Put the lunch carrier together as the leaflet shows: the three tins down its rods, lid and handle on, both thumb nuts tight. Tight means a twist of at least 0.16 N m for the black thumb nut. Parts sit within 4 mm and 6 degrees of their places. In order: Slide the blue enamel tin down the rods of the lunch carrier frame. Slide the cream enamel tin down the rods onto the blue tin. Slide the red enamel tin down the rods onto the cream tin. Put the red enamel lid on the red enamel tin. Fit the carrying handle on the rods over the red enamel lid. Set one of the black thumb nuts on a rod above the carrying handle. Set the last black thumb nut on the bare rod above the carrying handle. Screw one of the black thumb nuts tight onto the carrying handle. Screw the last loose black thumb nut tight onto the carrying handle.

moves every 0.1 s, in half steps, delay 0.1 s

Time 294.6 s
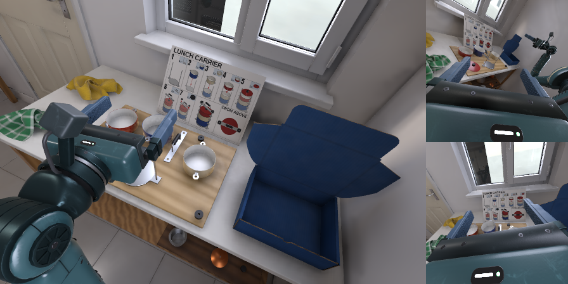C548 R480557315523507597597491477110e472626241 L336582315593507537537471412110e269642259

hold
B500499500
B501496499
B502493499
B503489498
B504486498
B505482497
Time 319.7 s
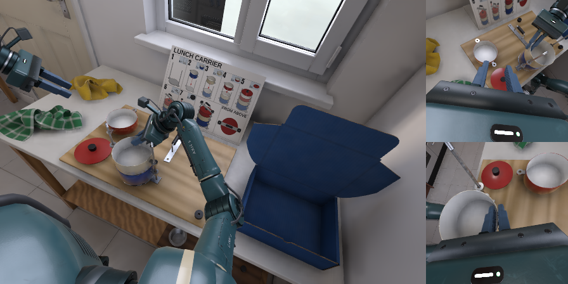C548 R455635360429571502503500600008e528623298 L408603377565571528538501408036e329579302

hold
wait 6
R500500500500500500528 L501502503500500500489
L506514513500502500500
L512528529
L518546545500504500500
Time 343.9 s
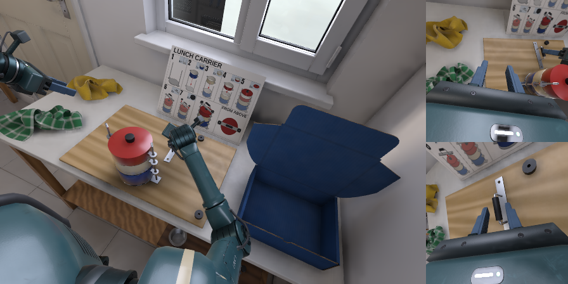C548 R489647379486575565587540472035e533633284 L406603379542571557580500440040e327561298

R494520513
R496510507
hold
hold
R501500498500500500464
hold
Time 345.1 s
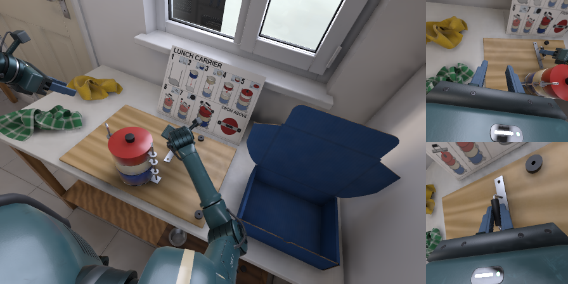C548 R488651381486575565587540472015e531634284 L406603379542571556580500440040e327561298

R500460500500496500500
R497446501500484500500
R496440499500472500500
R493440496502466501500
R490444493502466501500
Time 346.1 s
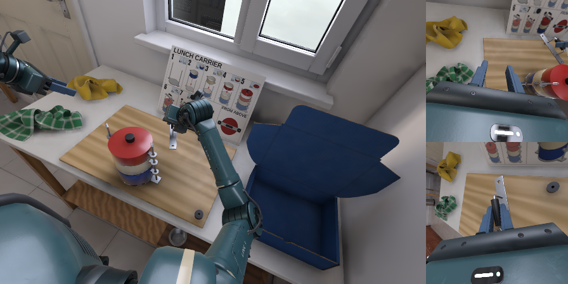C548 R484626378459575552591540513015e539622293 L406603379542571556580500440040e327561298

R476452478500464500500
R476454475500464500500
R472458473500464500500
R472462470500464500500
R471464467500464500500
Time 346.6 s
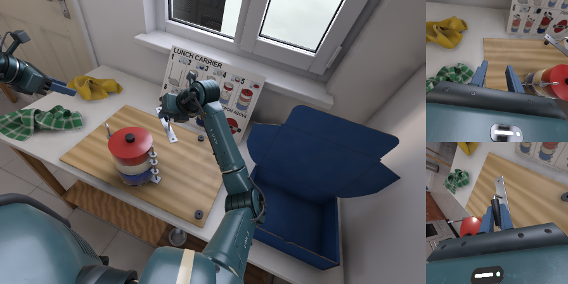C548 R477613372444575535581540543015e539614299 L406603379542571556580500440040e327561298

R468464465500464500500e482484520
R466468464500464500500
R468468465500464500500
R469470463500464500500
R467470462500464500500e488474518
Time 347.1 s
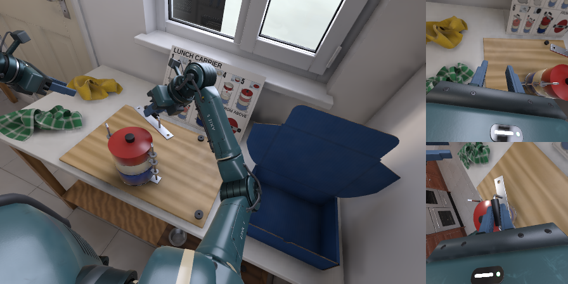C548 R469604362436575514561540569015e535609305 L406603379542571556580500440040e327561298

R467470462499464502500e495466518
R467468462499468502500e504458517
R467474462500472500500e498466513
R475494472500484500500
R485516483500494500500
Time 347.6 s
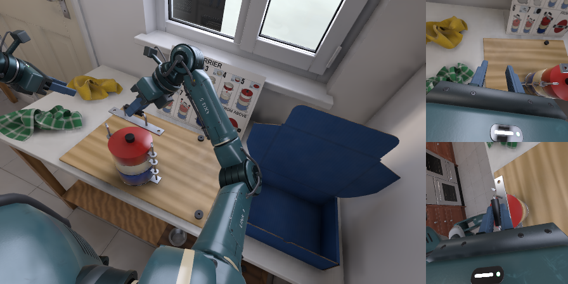C548 R459596352434575493537540584015e533600309 L406603379542571557580500440040e327561298

R493516493
hold
hold
hold
R501502496
R498502492
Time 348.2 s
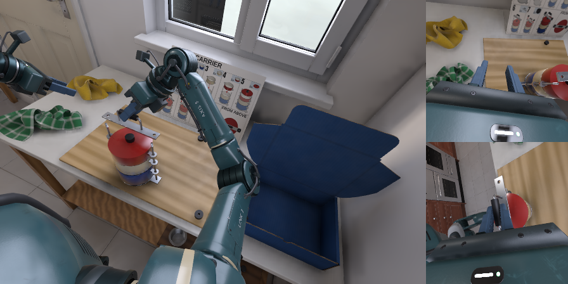C548 R457598349435575491534540585015e533602309 L406603379542571556580500440040e327561298

R497502491
R498504489
R499504490
R498502492
R497504493
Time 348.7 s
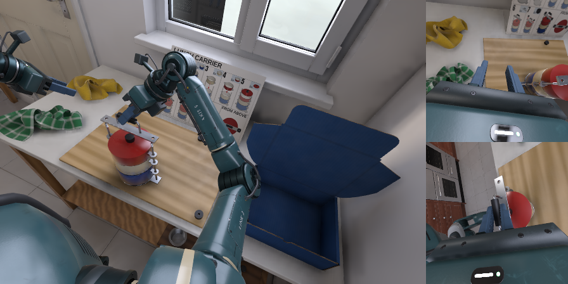C548 R457599347435575491534540585015e533603308 L406603379542571556580500440040e327561298

R497506493
R499508494
R499508497
R500510500
R500510500
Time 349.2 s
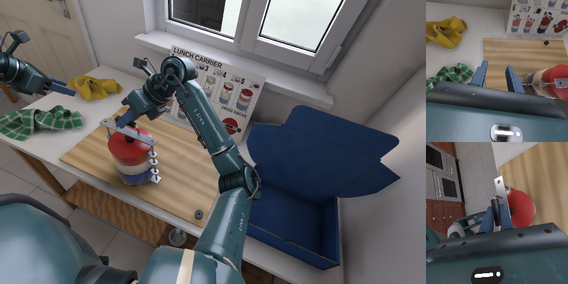C548 R456601345435575491534540585015e534605307 L406603379542571556580500440040e327561298

R500510500
R500510500
R500510500501500498500
R500510500
R500510500
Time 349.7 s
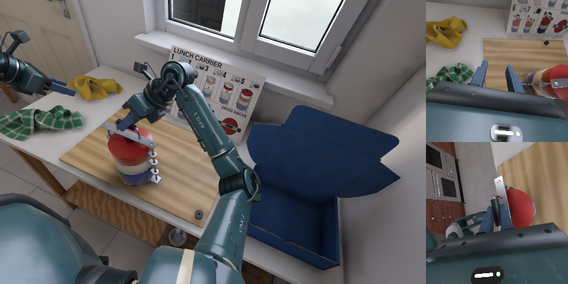C548 R456604345435576491535539585015e534606306 L406603379542571556580500440040e327561298

R500510500
R500500500
hold
hold
hold
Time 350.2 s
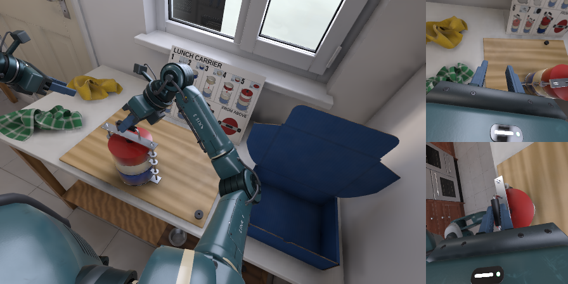C548 R456605345435576492535539585015e534606306 L406603379542571556580500440040e327561298

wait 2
R500500500500500500521 L505480496500504500503
L510464488500506500500
L531470463500510500500
R502496501 L554488439500514500500
R506482502 L565502425500516500500
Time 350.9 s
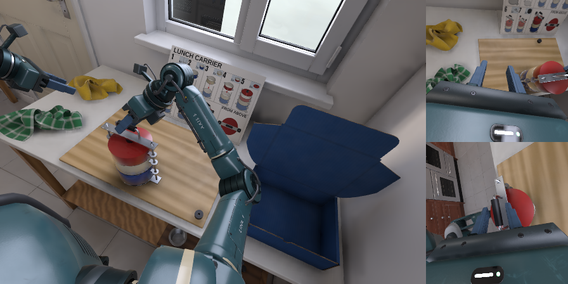C548 R456605345435576491535539585036e534606306 L411598373546571554576500435043e327560297

R514466504 L568512420500516500500
R526450507506508499500 L571518417500516500500e511486512
R541442510509518497500 L571518417498516499500
R559448508512526496500 L572516415498516499500
R571462505515528495500 L574516419498516499500
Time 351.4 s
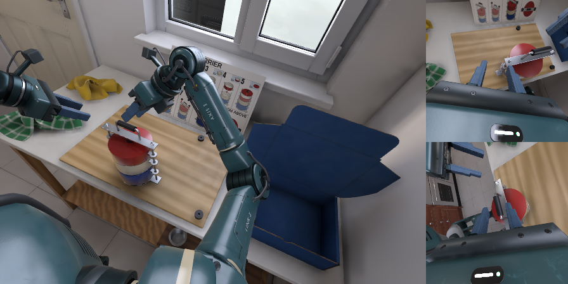C548 R464593347436577501543534583036e538601307 L430601351553571546566500425043e329558300

R580476502516530494500 L578516424500518500500
R584486500516530494500 L580518428500518500500e557476556
R585494498516530494500 L584518433500516500500e574474562
R587496499516530494500 L590518439500516500500e587482568
R588494497513528494500 L594518447500516500500e601490568
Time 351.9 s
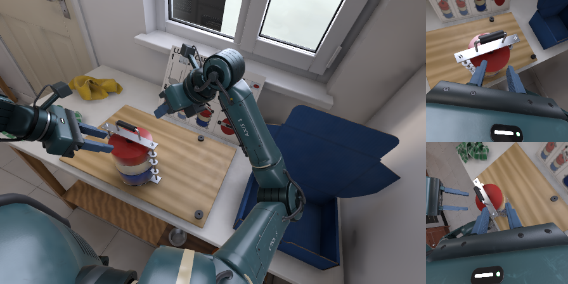C548 R486588347445578531567519572036e554598297 L452606331559571538553501415043e344552314

R588494497513528494500 L597518453498516499500e606496561
R588494497516530494500 L599518457498518499500e610500550
R586492496516530494500 L601518463500518500500e611506541
R583494497513528494500 L599516464501516498500e611510531
R576494497513526494500e532500444 L599520464501516498500e609514523
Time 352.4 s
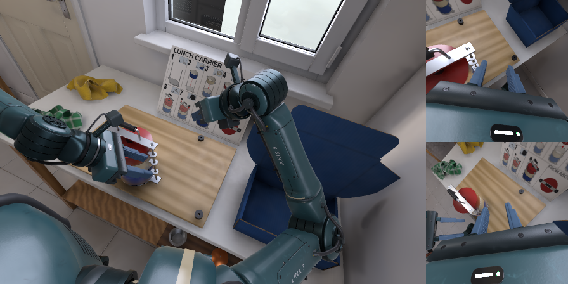C548 R510586346462574555585506552036e569598280 L480611318565571527539500408043e374551329

R560496496510520495500 L597530468500516500500e604524515
R542498498507514497500 L592542469500516500500e595538512
R522498500 L578560472501518498500e581548507
R507498500 L562578478500518500500e567558503
R500500500500500500500 L540586486500516500500e540566505
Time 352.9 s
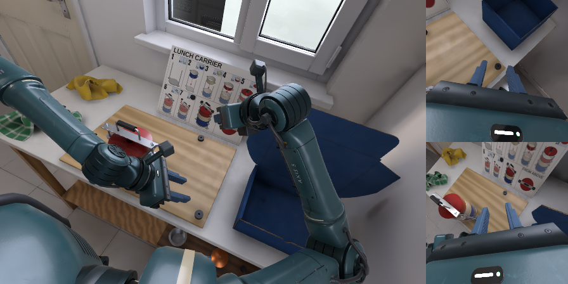C548 R522585345472571565592500540036e574597269 L504623309568571517524500403043e401559334

L520584491500514500500e522564503
L508568495500510500500e508548503
L501546498500506500500e502534501
L497524501e500518500
L497508501e500504500
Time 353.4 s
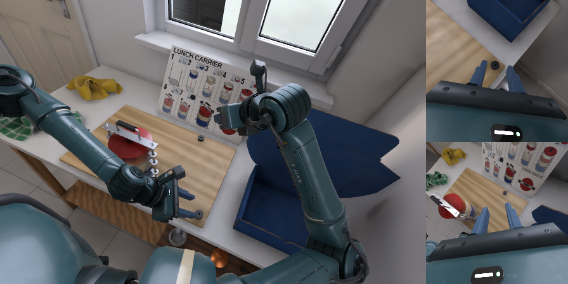C548 R522585345472571565592500540036e574597269 L509641307570571510514500401043e408573334

R500500500
hold
L502502501
L504510501501502498500
L510522499
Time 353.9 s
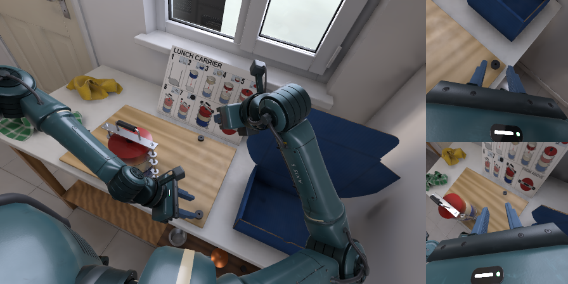C548 R522585345472571565592500540036e574597269 L509641307570571510514500401043e408574334

L515536503
L518546502
L518546502e519532493
L518540502
L515532503
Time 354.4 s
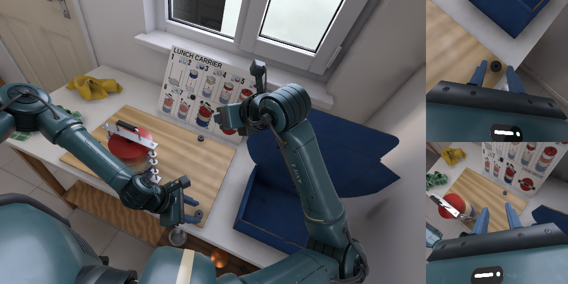C548 R522585345472571565592500540036e574598269 L513652308570570510514500401043e412583333

L510522499
L504510501
hold
L500500500502502501500
hold
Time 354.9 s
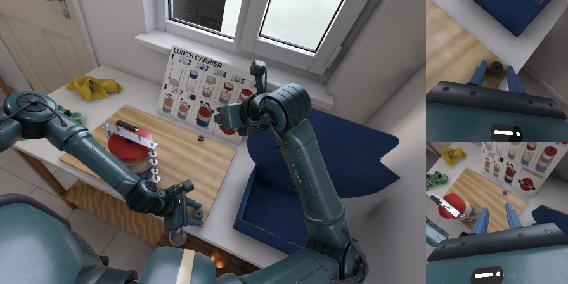C548 R522585345472571565592500540036e574598269 L515656308570571510514500401043e414587331

L500500500500500500500
L500500500500500500477
L501498503500498500500
L501498506
L501498503
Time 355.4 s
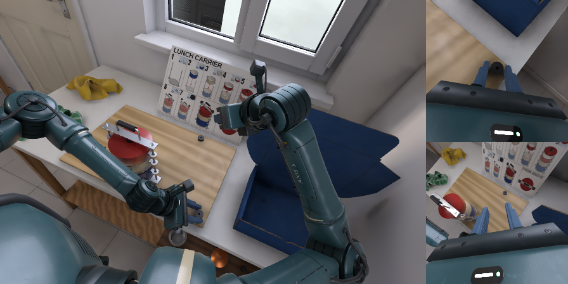C548 R522585345472571565592500540036e574598269 L515656308570571510514501401029e414586331

hold
hold
L500500500498500499492
hold
L500496500
L500480500
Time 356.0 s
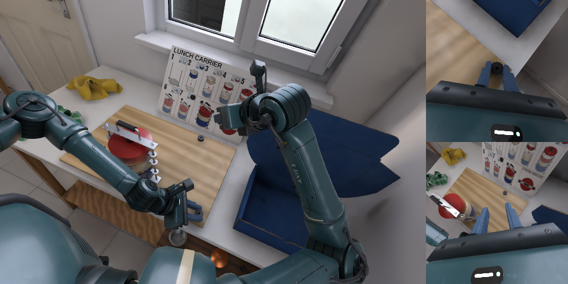C548 R522585345472571565592500540036e574598269 L515656308570570510514500401025e414586332

L497460501e499464504
L491436503500496500500e493444507
L481420504500492500500e482436510
L463414505499490502500
L446418506499488502500
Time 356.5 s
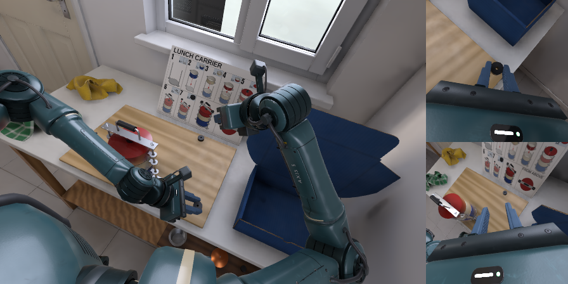C548 R522585345472571565592500540036e574598269 L512640309570570512518500402025e412576333

L429430506500488500500e434448507
L416442508500488500500e421454504
L408450509500488500500e413460498
L404458512500488500500e407468492
L405460517500488500500e400466485
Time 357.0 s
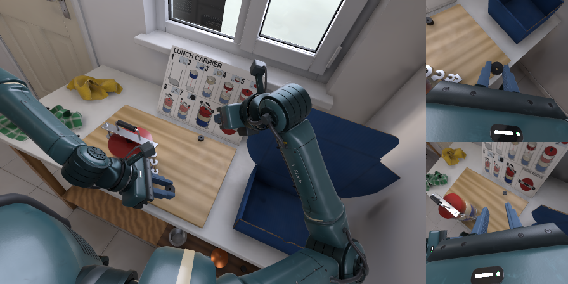C548 R522585345472571565592500540036e574598269 L490623311568570520529500404025e392562334

L407460523500488500500e395464475
L410462532499488502500e390466464
L412460540499488502500e390468452
L415460550500488500500e391470441
L420460558500488500500
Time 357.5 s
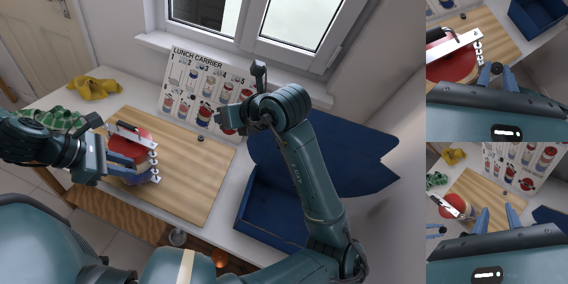C548 R522585345472571565592500540036e574598269 L465611320565571528539500408025e363553326

L427460565500488500500
L431460570500488500500
L432462572500488500500
L433466573499488502500e449504450
L438478567499488502500e463508462
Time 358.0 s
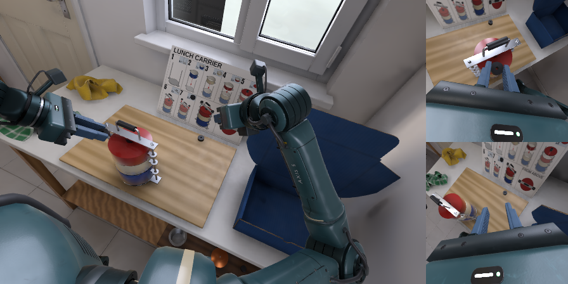C548 R522585345472571565592500540036e574598269 L445601338562570535549500413025e339551309

L448496554502490501500e470518473
L468516534502492501500e488514490
L487528516
L498520503500498500500
hold
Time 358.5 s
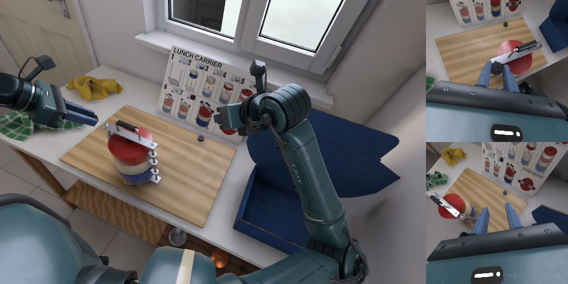C548 R522585345472571565592500540036e574598269 L436602349559571539555500417025e333554303

hold
L500500500
hold
L503502502
L508502505
L510502507
L510502507
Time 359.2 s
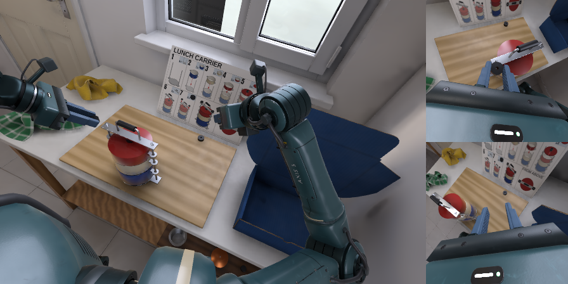C548 R522585345472571565592500540036e574598269 L437603349559571539555500417025e334554304

L507502507502500501500
L506502506
L508502505
L508502505
L508502505
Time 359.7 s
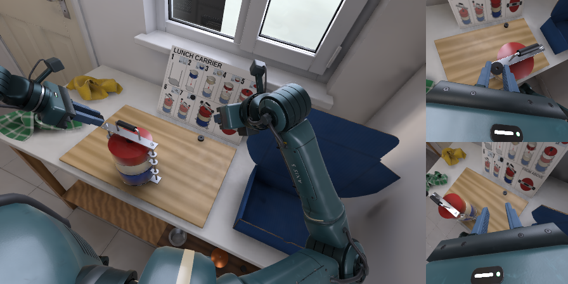C548 R522585345472571565592500540036e574598269 L439604351558571540556501417025e336553307

L508502505
L508504505
L508504505
L507506504
L503508502
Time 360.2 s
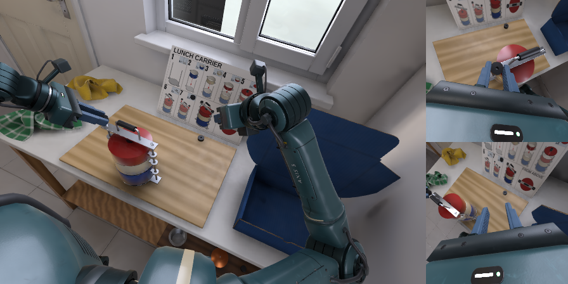C548 R522585345472571565592500540036e574598269 L441605352558571540555501417025e338553309

L500510500
L500512500
L500512500
L500510500
L501508498
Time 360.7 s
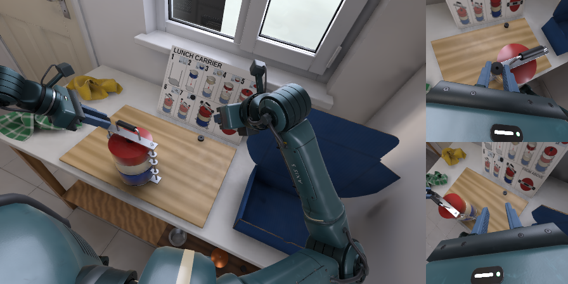C548 R522585345472571565592500540036e574598269 L442607353558571540555501417025e339554310

hold
L500500500
hold
hold
hold
hold
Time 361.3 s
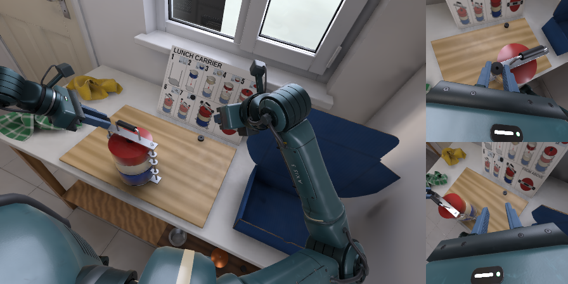C548 R522585345472571565592500540036e574598269 L442607353559571540556501417025e339554310

hold
R498514511500502500506
R496532521500504500500
R493550533500506500500
R489562543500508500500
R487574549500510500500
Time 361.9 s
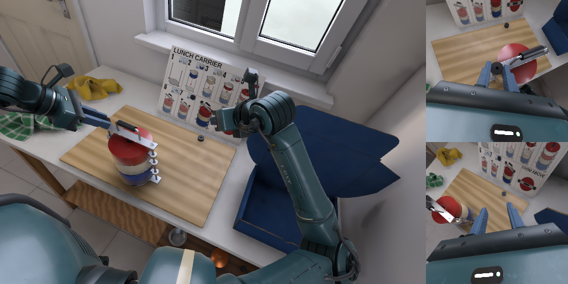C548 R521593351474571566593500537042e573601270 L442607353558571540556501417025e339554310

R487578553500510500500
R488580555500512500500
R488580555500512500500
R487580553501510498500
R487580553501510498500 L501500498499500502500
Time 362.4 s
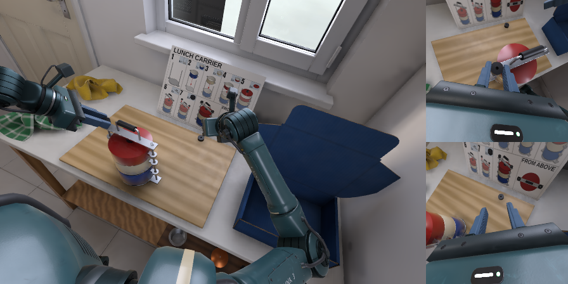C548 R518615366481571568596500527042e566611274 L442607353558571540556501417025e339554310

R488580555500512500500
R488578555500512500500
R487572549502510501500
R490562541502508501500
R494546532500506500500
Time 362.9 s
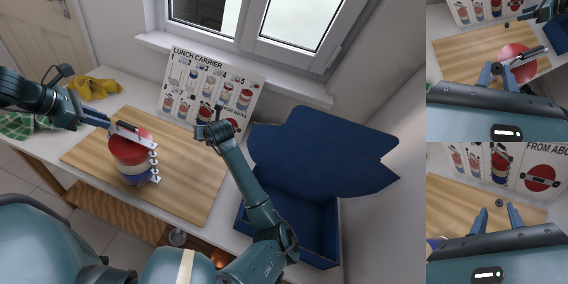C548 R514636380487571569598500518042e556620279 L442607353558571540556501417025e339554310

R496530521500504500500
R498514511
R501504503500502500500
hold
hold
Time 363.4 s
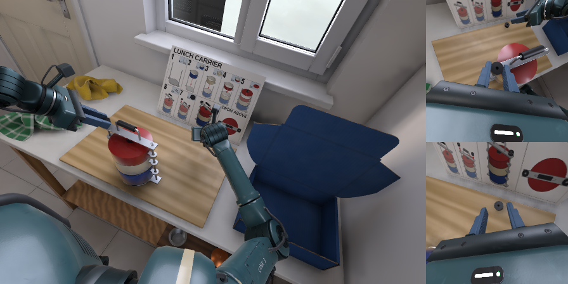C548 R513642384490571570599500515042e552622281 L442607353558571540556501417025e339554310

R498510506
R497522512
R496534517500502500500
R497542519
R497544519
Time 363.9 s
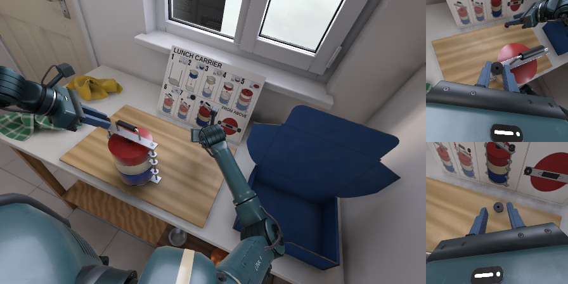C548 R513647387490571570599500514042e550623282 L442607353558571540556501417025e339554310

R498540518503500499500
R497532512
R499522509
R499512504
hold
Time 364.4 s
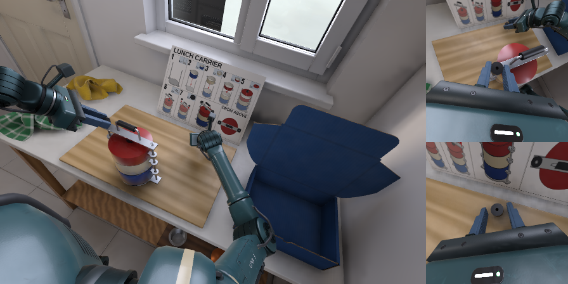C548 R512656391490570571599500514042e546626283 L442607353558571540556502417025e339554310

hold
hold
R500500500500500500478
hold
hold
hold
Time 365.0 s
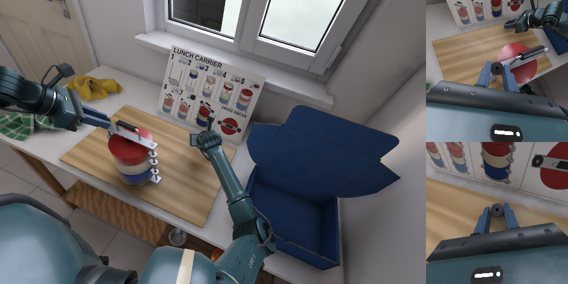C548 R512656391490570571599500514027e546626283 L442607353558571540556502417025e339554310

hold
hold
R500490500
R500470500500500500490
R499446494500498500500
R493426488500492500500
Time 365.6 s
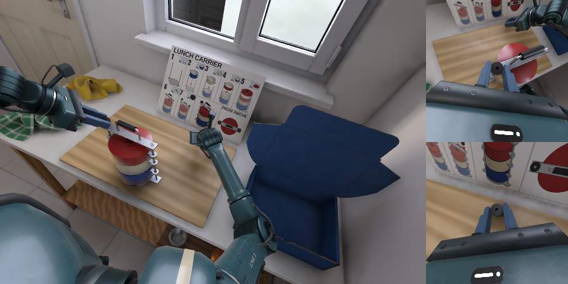C548 R512652391490570571599500514026e546625284 L442607353558571540556502417025e339554310

R487414480500488500500
R481412466499486502500
R472416451499484502500
R465424439500484500500
R462434430500484500500
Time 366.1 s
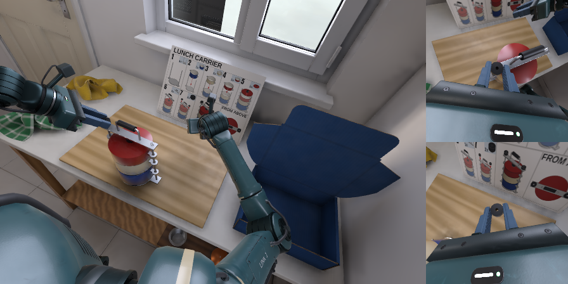C548 R507629382481570569597500526026e553619285 L442607353558571540556502417025e339554310

R458442425500484500500
R456446421498484499500
R457448420497482501500
R457448420499482502500
R456448421500484500500
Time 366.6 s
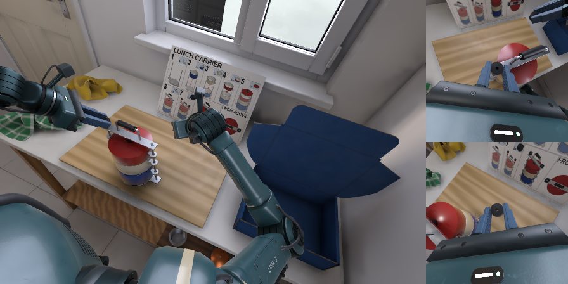C548 R495613360471571565591500541026e558615282 L442607353558571540556502417025e339554310

R454448420500484500500
R454448420499484502500
R457456422499484502500e489490521
R460472429500484500500
R470494447500488500500
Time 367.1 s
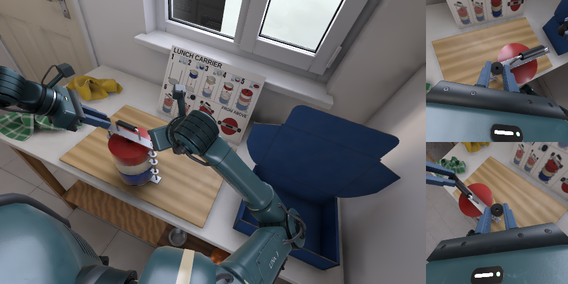C548 R483600339462570560584500554026e558611286 L442607353558571540556502417025e339554310

R484518473499492502500
R494524491499494502500
hold
R498502499
hold
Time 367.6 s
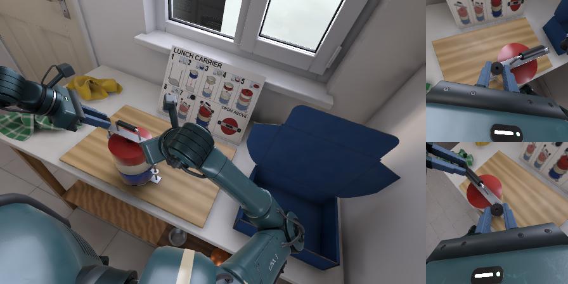C548 R480603333458570558581500559026e558613284 L442607353558571540556502417025e339554310

hold
R499500502
R497502505
R495502508
R493502507
R493502507
